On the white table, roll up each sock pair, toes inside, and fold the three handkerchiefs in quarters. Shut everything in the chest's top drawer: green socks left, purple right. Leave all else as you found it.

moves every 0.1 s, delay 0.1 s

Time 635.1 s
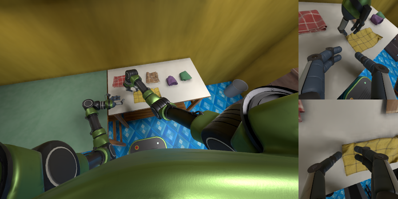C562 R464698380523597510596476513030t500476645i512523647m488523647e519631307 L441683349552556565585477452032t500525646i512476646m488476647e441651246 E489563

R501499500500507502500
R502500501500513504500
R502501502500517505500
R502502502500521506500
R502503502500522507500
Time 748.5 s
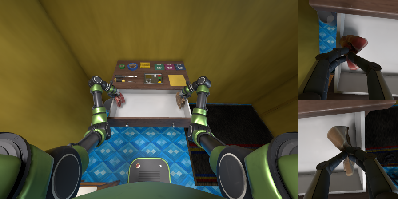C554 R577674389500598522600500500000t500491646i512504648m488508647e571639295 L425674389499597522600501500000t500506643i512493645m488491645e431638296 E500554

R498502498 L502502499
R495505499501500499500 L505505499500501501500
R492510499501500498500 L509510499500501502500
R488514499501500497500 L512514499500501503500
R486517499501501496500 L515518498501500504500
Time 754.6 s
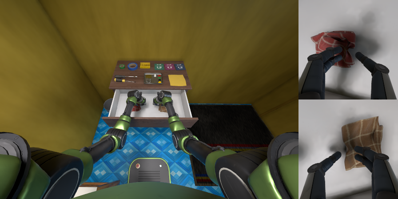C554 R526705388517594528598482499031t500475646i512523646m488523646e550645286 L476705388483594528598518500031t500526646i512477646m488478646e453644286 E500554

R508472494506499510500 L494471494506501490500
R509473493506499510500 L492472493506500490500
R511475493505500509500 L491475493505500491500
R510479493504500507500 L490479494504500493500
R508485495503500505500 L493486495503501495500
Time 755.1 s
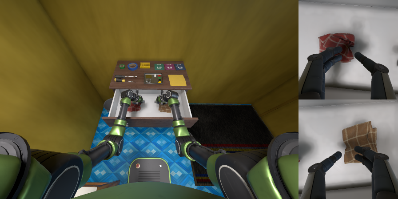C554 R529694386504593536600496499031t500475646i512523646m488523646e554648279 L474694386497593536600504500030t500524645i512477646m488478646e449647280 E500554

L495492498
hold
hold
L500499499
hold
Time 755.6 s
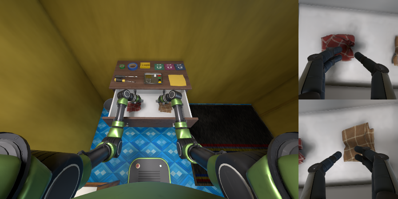C554 R531692385501593538600499500031t500475646i512523646m488523646e554648278 L472692386500593538600500499030t500524645i512477646m488478646e449648279 E500554

hold
hold
R501499499
R501499500
hold
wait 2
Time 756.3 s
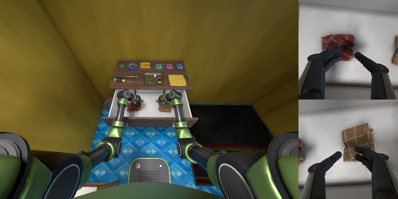C554 R531691385501593538600499500031t500475646i512523646m488523646e554648278 L472692386500593538600501499030t500524645i512477646m488478646e449648279 E500554

L497500499499500500500t500496500i500504500m500504500
L494502500498501500500t500495500m500505500
L489505501496502500500i500504500m500505500
L485508502495503500500t500495500i500504500m500505500
L482510502494503500500t500495500i500504500m500505500
L481512502493504500500t500495500i500504500m500505500
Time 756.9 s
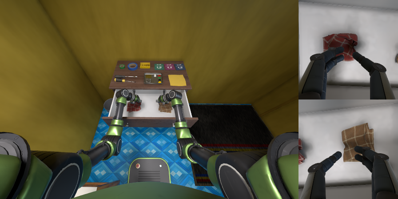C554 R531691385501593538600499500031t500475646i512523646m488523646e554648278 L468694386501594533600500496017t500517645i512483646m488484647e447646282 E500554

L481513503493504500500t500495500i500504500m500505500
L482514503492504501500t500495500i500504500m500505500
L483516503492504501500t500495500i500504500m500505500
L484516504492504501500t500495500i500505500m500505500
L486518504492505501500t500495500i500505500m500505500
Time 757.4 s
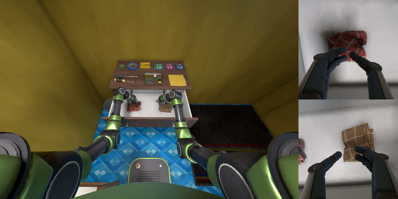C554 R531691385501593538600499500031t500475646i512523646m488523646e555648278 L461700387502597522600500491003t500510645i512488646m488491647e445643290 E500554

L488519504492505501500t500495500i500505500m500505500
L490520505493505501500t500497500i500505500m500503500
L491520505494505501500t500499500i500502500m500501500
L492520505495504501500t500496498i500502499m500504498
L494519504495504501500t500492497i500505498m500507497
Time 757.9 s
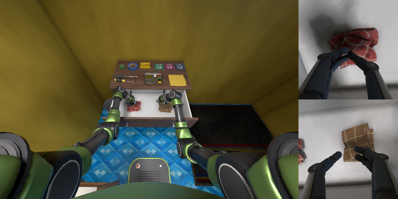C554 R531691385501593538600499500031t500475646i512523646m488523646e555648278 L457709389502599513599500484000t500505645i512494646m488495647e443636300 E500554

L496516503496503501500t500489495i500507497m500509496
L498512503497502500500
L499507501i500506497
L499502500499501500500
hold
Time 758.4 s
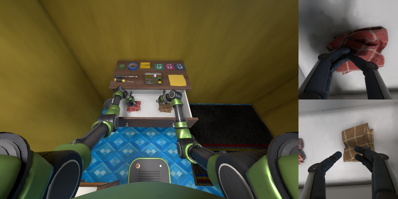C554 R531691385501593538600499500031t500475646i512523646m488523646e555648278 L455714391502600508598500481000t500503644i512496645m488496646e442631307 E500554

L500499499
hold
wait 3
L500500499
L500501499
L500502499
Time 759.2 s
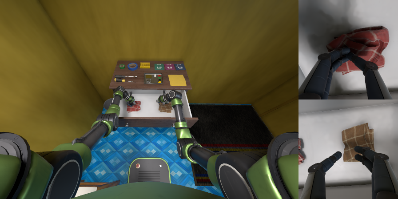C554 R531691385501593538600499500031t500475646i512523646m488523646e555648278 L455714391502600508598500481000t500503644i512496645m488496646e442630308 E500554

L500502499
L500502498
L500503498
L500499499m500508497
hold
hold
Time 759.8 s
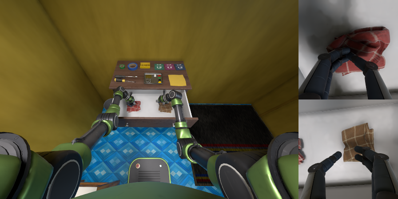C554 R531691385501593538600499500031t500475646i512523646m488523646e554648278 L455715391502600508598500481000t500503644i512496645m488497646e442630309 E500554

hold
L501499498
hold
hold
L500499496500499500500
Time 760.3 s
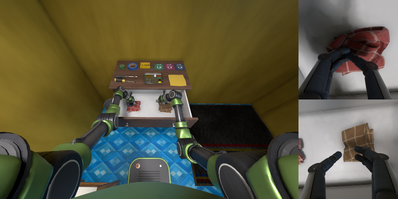C554 R531691385501593538600499500031t500475646i512523646m488523646e555648278 L455714391502600508598500481000t500503644i512496645m488497646e442630308 E500554

L499499493500497500500
L499499490500496500500
L498499488499495500500
L498500488499495500500
L497499488499494500500
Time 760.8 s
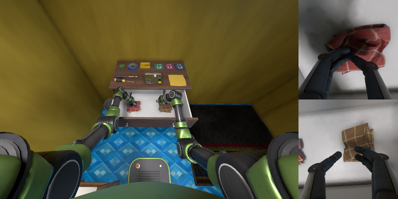C554 R531691385501593538600499500031t500475646i512523646m488523646e555648278 L455714388501600507599500485000t500503644i512496645m488497646e442634303 E500554

L498500488499494500500
L498499488499494500500
L498500488499495500500
L498500490499496500500
L499500493
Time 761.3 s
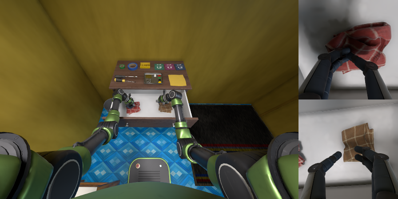C554 R531691385501593538600499500031t500475646i512523646m488523646e555648278 L454715384501600506600500493000t500503644i512496645m488497646e442638297 E500554

hold
hold
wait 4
L499500498
hold
hold
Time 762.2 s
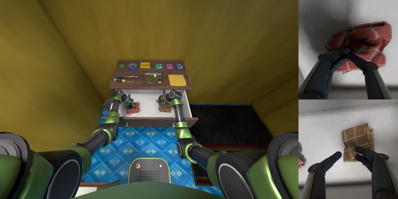C554 R531691385501593538600499500031t500475646i512523646m488523646e554648278 L454715383501600506600500494000t500503644i512496645m488497646e442639296 E500554

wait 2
L500495499501499501500
L500489499503499501500
L501483499505499500500
L502478500507498500500
L503477502511497500500m500508496
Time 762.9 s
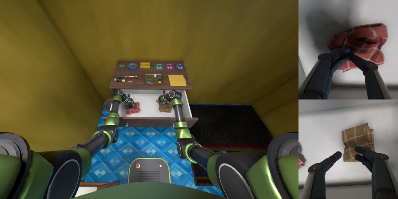C554 R531691385501593538600499500031t500475646i512523646m488523646e555648278 L454711383500600510600500495000t500503644i512496645m488497646e443641292 E500554

L505477506514497500500
L506480509515497500500
L507482512515497499500t500494497i500504498m500506497
L507486513513497499500
L507490512511497500500
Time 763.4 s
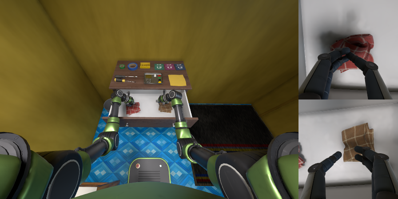C554 R531691385501593538600499500031t500475646i512523646m488523646e555648278 L456702388500595530600500500000t500503644i512495645m488497646e444645285 E500554

L505493509507498500500t500498499i500501500m500503499
Lt500499500i500500501m500501499
Lm500502499
Lt500499499m500501499
Lt500500499
Li500501499
Lt500498499i500501499m500502499
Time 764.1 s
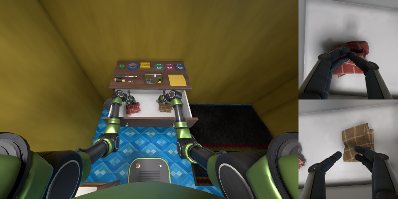C554 R531691385501593538600499500031t500475646i512523646m488523646e555648278 L457701390499594534600500502000t500504644i512495646m488496646e444646284 E500554

Lm500503499
L500499498500498500500t500501500i500498500m500499500
L500499498499495499500t500511501i500489501m500489501
L501499497497490499500t500516501i500482501m500483501
L501499496495485498500t500520501i500482500m500481500
L502499496494481498500i500488500m500486500
L502499496494478498500
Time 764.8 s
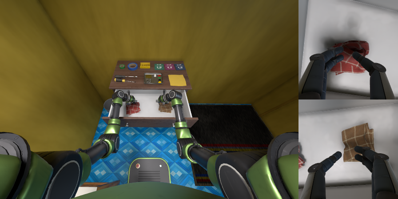C554 R531691385501593538600499500031t500475646i512523646m488523646e555648278 L457701389496596529599499516030t500524646i512476647m488478647e445646283 E500554

L502499497494477498500
L501499497493476498500
L501499498493476497500
L501499498493476497500
L501499499493476497500
